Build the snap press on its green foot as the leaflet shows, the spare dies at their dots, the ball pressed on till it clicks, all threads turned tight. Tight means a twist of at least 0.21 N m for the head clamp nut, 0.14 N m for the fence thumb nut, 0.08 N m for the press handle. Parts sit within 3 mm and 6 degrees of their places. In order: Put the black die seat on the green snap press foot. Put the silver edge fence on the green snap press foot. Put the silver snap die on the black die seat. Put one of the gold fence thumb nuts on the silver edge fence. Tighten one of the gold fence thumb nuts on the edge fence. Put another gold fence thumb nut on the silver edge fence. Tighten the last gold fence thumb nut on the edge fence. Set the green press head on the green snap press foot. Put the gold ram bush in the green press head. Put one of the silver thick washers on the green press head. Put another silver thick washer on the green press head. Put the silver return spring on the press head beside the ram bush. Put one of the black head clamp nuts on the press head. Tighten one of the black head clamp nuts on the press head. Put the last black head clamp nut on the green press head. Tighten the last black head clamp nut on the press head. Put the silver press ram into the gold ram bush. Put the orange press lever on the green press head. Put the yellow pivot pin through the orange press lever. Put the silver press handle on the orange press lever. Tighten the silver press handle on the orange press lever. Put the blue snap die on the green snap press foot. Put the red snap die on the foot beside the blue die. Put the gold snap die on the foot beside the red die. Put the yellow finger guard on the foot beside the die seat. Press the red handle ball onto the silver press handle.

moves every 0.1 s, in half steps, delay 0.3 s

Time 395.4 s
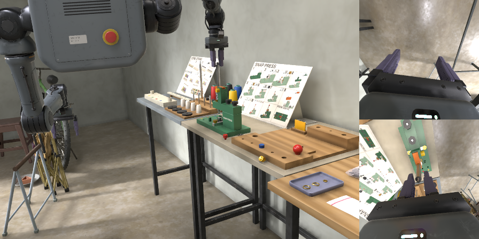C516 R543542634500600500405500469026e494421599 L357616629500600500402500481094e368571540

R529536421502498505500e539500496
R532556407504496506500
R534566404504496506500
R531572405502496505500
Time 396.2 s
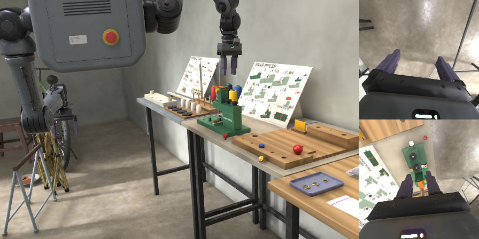C516 R554556603493600503407494465036e516426600 L357616629500600500402500481094e368571540

R527576405504498500500
R527576405504498500500
R527574405504498500500
R525574404503498497500
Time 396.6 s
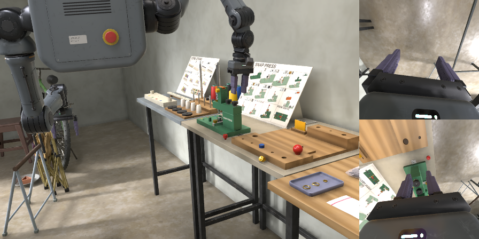C516 R561573582491599506408494462036e540440598 L357616629500600500402500481094e368571540

R524574406504496495500
R523570409504496495500
R519564417504498495500
R515548437503498497500
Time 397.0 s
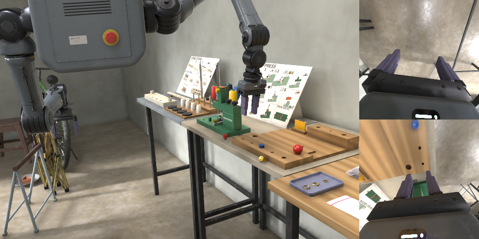C516 R566590560492599509408496460036e560459587 L357616629500600500402500481094e368571540

R510534458503498497500
R505518478
R501506492
R503502499
